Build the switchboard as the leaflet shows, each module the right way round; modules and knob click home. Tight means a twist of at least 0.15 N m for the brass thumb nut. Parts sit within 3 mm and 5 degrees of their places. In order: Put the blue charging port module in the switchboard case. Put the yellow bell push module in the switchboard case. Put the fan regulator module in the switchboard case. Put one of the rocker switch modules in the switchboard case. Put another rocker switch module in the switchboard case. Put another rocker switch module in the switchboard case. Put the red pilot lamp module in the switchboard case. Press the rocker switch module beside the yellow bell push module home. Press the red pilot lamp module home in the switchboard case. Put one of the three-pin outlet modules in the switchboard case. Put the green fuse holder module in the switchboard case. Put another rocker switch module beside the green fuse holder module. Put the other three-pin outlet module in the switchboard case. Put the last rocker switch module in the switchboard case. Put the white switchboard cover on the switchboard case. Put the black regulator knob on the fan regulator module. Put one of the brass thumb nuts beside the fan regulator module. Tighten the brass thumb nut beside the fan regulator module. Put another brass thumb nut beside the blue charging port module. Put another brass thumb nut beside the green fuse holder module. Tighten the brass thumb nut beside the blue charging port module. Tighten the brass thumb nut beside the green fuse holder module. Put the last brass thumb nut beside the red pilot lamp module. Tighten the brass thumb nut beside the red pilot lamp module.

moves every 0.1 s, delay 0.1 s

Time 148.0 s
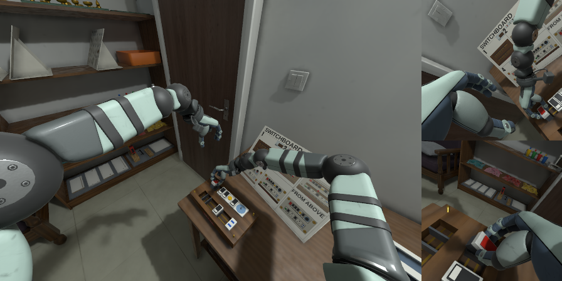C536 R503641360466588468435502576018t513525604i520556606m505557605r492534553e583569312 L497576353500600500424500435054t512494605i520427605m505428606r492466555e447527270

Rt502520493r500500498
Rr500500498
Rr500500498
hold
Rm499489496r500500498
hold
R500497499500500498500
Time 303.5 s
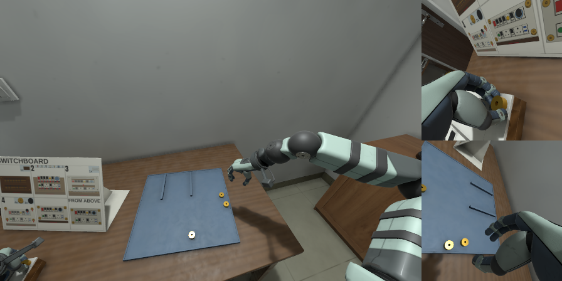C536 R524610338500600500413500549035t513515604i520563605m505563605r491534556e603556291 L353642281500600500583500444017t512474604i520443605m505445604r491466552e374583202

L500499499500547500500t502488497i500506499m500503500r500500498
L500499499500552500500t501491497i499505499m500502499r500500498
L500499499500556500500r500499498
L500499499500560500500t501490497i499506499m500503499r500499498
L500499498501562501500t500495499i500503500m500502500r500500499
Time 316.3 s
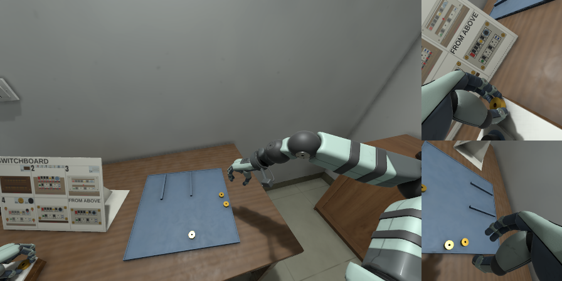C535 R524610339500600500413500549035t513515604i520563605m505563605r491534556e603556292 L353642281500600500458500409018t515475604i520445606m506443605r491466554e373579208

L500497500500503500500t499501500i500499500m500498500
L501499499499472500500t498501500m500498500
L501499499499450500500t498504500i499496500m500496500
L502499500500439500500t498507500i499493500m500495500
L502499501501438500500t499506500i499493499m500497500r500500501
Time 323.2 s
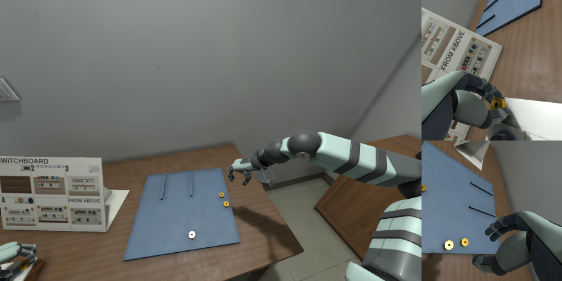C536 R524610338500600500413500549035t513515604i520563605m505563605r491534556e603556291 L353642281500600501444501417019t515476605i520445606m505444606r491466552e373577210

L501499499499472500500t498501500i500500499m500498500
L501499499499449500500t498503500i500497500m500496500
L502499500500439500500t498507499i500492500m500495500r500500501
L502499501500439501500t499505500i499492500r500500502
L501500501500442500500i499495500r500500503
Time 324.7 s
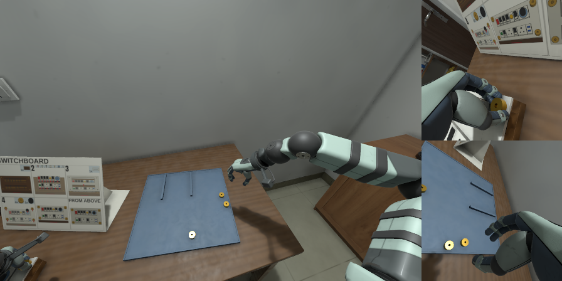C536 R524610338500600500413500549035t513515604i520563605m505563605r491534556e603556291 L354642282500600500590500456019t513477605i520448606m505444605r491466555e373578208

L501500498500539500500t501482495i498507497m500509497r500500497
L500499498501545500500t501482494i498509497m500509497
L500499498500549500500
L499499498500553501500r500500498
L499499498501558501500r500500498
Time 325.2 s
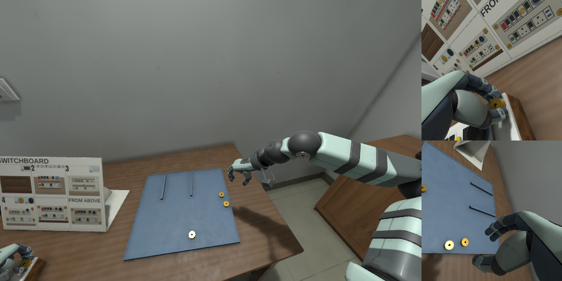C535 R524610339500600500413500549035t513515604i520563605m505563605r491534556e603556292 L354642282500600499529499404016t514475605i520447606m505445605r491466552e377591194

L498498498501561500500r500500498
L498498498500562500500
L498497499500551500500t499491497i499505498m500505498
L498497500501528500500t500499500i500501500m500501500r500500501
L499497500t499501500i500501500m500499500
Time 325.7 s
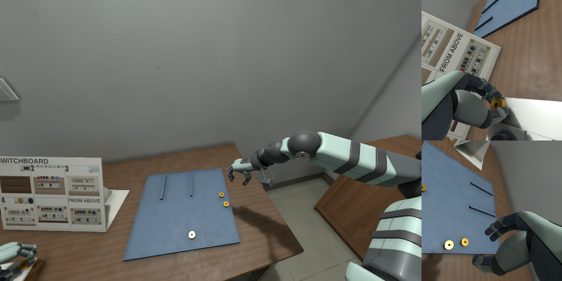C536 R524610338500600500413500549035t513515604i520563605m505563605r491534556e603556291 L353642281500600500443501418017t516475605i520446606m505445605r491466550e373577210

Li499500500
Lt498501500
Lt499501500i499500499m500499499
Lt499505500i500497499m500496499
Lt498508500i500493499m500494500r500500502
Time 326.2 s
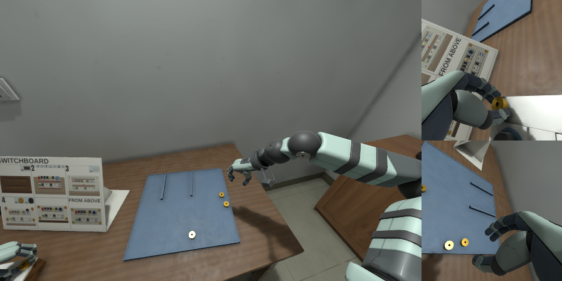C536 R524610339500600500413500549035t513515604i520563605m505563605r491534556e603556292 L353641281500600501442501418022t515477605i520443606m505442605r491466551e373577211

Li500493499m500496500r500500503
Lt498503500i500496500m500499500
Li501500500r500500502
hold
Lt498500500i500501500r500500501
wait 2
L501501499499476500500
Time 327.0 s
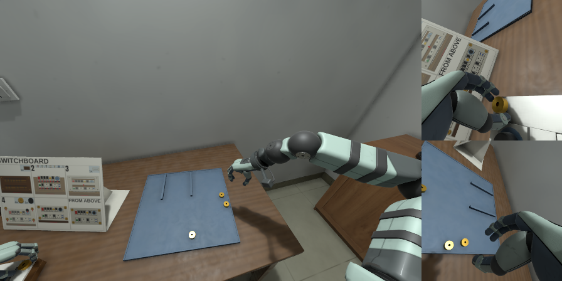C536 R524610339500600500413500549035t513515604i520563605m505563605r491534556e603556292 L353641281500600501443501418031t513482605i520438605m505439605r491466555e373577211

L502501499499451500500
L503500498500439500500
L502499500500438500500t501500500
L501499502500442500500
L501499502500446500500t501499500
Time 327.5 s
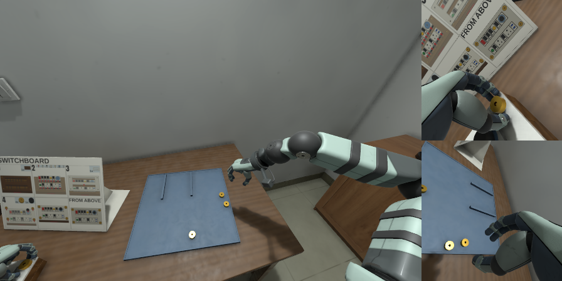C535 R524610339500600500413500549035t513515604i520563605m505563605r491534556e603556292 L354642282500600499527499404031t512482605i520438605m505439605r491466555e377591195

L501500500500450500500t500496500i500503500m500504500
L501499500500455500500t500495500i500504500m500505500
L501499499500458500500t500495500i500504500
L500499499501468501500t500495500i500504500m500505500
L500499500501484501500t500495500i500504500m500501500
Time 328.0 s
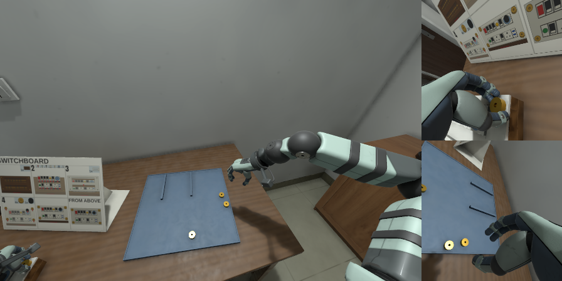C535 R524610339500600500413500549035t513515604i520563605m505563605r491534556e603556292 L354642282500600499589499455022t513477605i520442605m505443605r491466555e373578209

Li500504500m500499500
Lt500500499i500504500
L500499498500510500500i500505500
L500500499500526500500t500494498i500502499m500503499
L501499499500538499500t501486497i499504499m500507498r500500498
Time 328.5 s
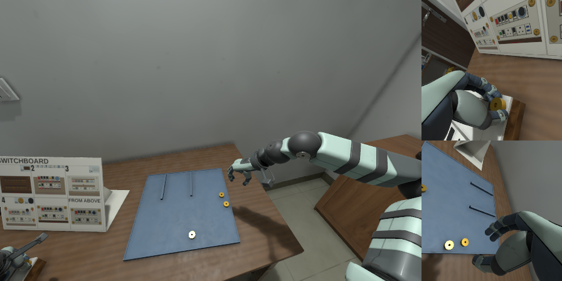C536 R524610338500600500413500549035t513515604i520563605m505563605r491534556e603556291 L354642282500600500588500453020t513477604i520446606m505442605r491466555e374581204

L501499498500544500500t501480494i499506497m499509497
L500499498500549500500i499508497r500500497
L499499499501553500500
L498499499501557500500t500484495m500509497r500500498
L498498499501561500500t500489497i499505499m500505498
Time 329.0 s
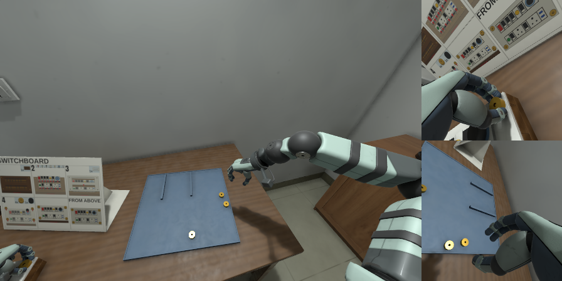C535 R524610339500600500413500549035t513515604i520563605m505563605r491534556e603556292 L354642282501600499523499403016t514474604i520446605m505444605r491466552e377590195

L498498499501563500500t500497499i500501500m500501500r500500501
L498497499501555500500t499500500i500499500m500499500
L499497500501532500500t499501500m500499500
L500498500500504500500i500500499m500499500
L501499499500472500500t498501500i500499500m500498500
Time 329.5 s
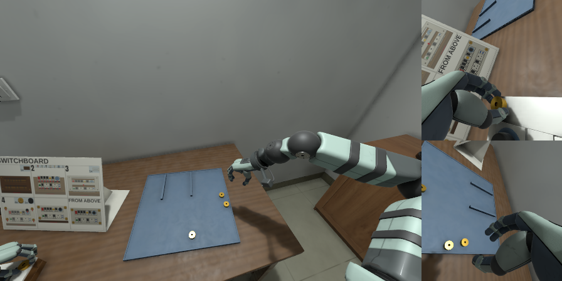C536 R524610338500600500413500549035t513515604i520563605m505563605r491534556e604556291 L353642281500600500443500418020t515476605i521444605m505443605r491466553e373577210

L502499499500449500500t498503499i500496500m500496500
L502499500500438500500t498507499i499494500m500496500r500500501
L502499501500439500500r500500502
L502499502500442500500t499504500i499498500m500499500
L501500501500447500500t500499500m500501500r500500502
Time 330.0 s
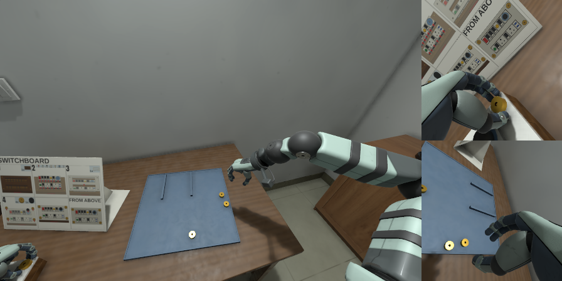C535 R524610339500600500413500549035t513515604i520563605m505563605r491534556e603556292 L354642282500600500531499405031t513482604i520438605m505438605r491466554e377591195

L501500500500452500500t500496501i500504501m500505500
L500499499500456500500i500504500
L500499499500459500500t500496500i500505500m500505500
L500499500500471501500t500495500i500501500m500505500
Lt500495500m500505500
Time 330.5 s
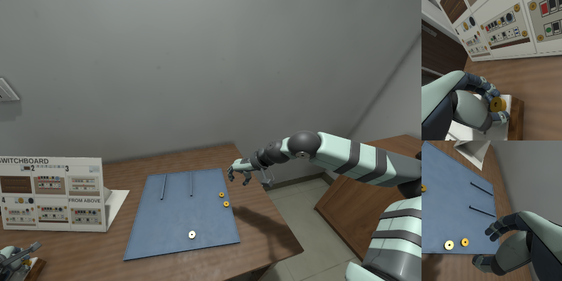C536 R524610339500600500413500549035t513515604i520563605m505563605r491534556e603556292 L354642282500600499590500457022t513478605i520443605m505443605r491466556e373577210

Lm501500500
Lt500496499i500503500m500503499
L501499498500513499500t501490496i499507498m500506497r500500498
L501500499500529499500t501485495i499509498m499510496
L500499499501540500500t501486495i499507498r500500497
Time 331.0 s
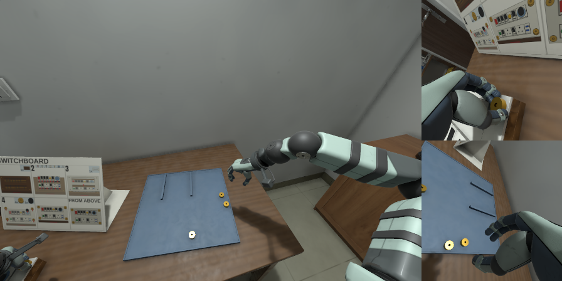C536 R524610338500600500413500549035t513515604i520563605m505563605r491534556e603556291 L354642281501600499587499451017t514475604i520445605m505444605r491466555e374582203

L500499499501545500500t500486495i499507498m500510496
L500499499500549501500t499487496i499506499m500509497r500500498
L500498499500554501500t499486496r500500498
L499498498500558501500t498488496i500505498m500508497r500500498
L499498498501561500500t498486495r500500498
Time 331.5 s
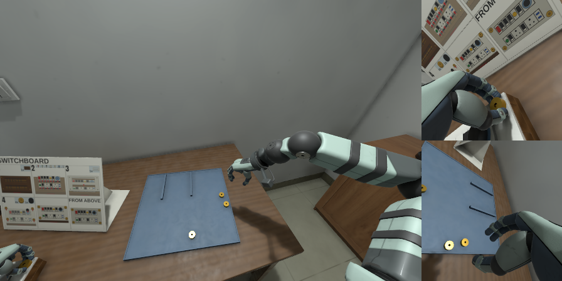C535 R524610339500600500413500549035t513515604i520563605m505563605r491534556e603556292 L354642282500600499518499402016t514475604i519446605m505445605r491466551e377589196

L499498498500562500500t498485495i499506498m500509497r500499498
L499497499501550501500t499492497i499503499m500505498r500500499
L500497500501528501500t499500500i499501500m500501500r500500501
Lt500501500i500500501m500500499
Lt499501500i500499500m500499500
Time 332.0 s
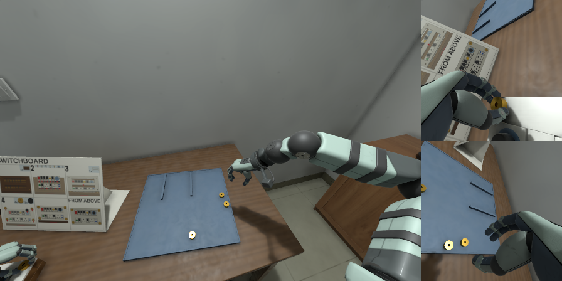C536 R524610338500600500413500549035t513515604i520563605m505563605r491534556e604556291 L353642281500600501442501418018t516476604i520445605m505445606r491466550e373577210

L500498499499500500500t499501500
Lt499501500i500499499m500499500
Lt499505500i500496500m500496500
Lt498507500i500495500m500495500r500500502
Lt498506500r500500503
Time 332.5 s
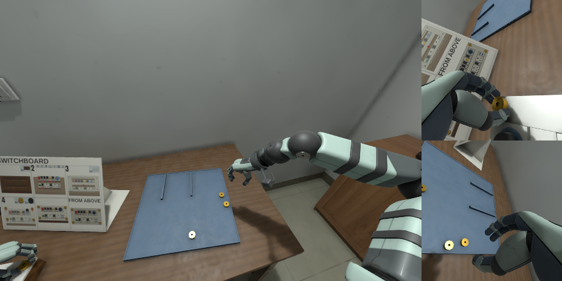C536 R524610338500600500413500549035t513515604i520563605m505563605r491534556e604556292 L353641281500600500442500418024t515479604i520442605m505442606r491466551e373576211

Lt498503500i500498500m500498500r500500504
Lt499500500
hold
Lt499500500
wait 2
L502500499500475500500
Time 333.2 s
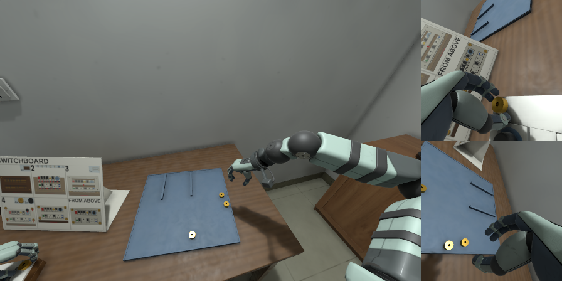C536 R524610338500600500413500549035t513515604i520563605m505563605r491534556e604556292 L353641281500600500442500418031t513482604i520439605m505439606r491466555e373576212

L502501499500450500500
L502500498500438500500
L501499500500439500500
L501499502500441500500
L501499502500446500500m500501499
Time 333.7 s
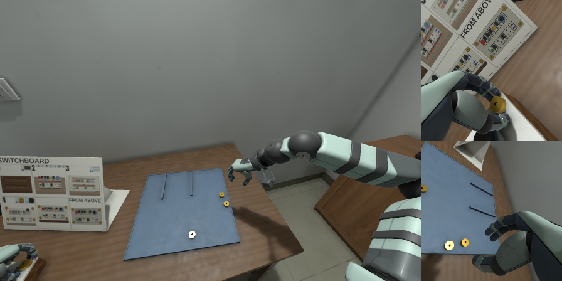C535 R524610339500600500413500549035t513515604i520563605m505563605r491534556e603556292 L354642282500600499527499404031t512482604i520438605m505438606r491466555e377591195

L501500500500451501500t500497500i500504500m500505499
L501499499500454501500t500496500i500505500m500505500
L501499499501457500500
L500498500501468500500t500496500i500505500m500504500
Lt500497500i500505500m501500500
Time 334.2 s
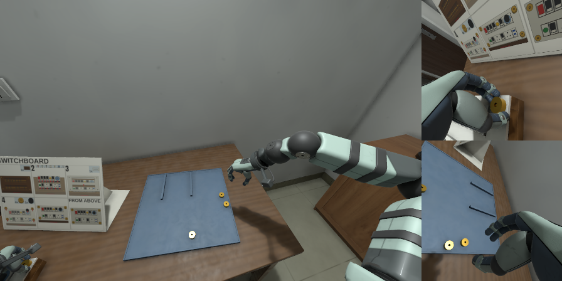C535 R524610339500600500413500549035t513515604i520563605m505563605r491534556e603556292 L354642282500600500589500455023t513479604i520443605m505443605r491466555e373577209

L500499498500496500500t500497500i500505500
Lt500497500i500505500m500499500
L501499499500510500500t500499500i500501500
L501500499500527500500t500495499i499504499m499504499
L501500498500538500500t501489497i498507498m500507498r500500498
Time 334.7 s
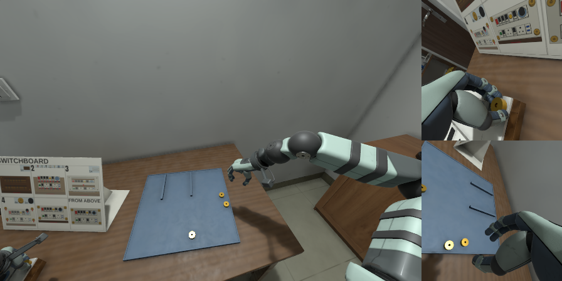C536 R524610338500600500413500549035t513515604i520563605m505563605r491534556e603556291 L354642282500600499588500453019t513476604i520446606m505443605r491466555e374581204

L500500498500544500500t501484495i498510497m500509497
L500500498500548500500r500500498
L499499498501552500500t500485495i499511496m500508497r500500498
L499499498501557500500r500500498
L499499498500561500500r500500498
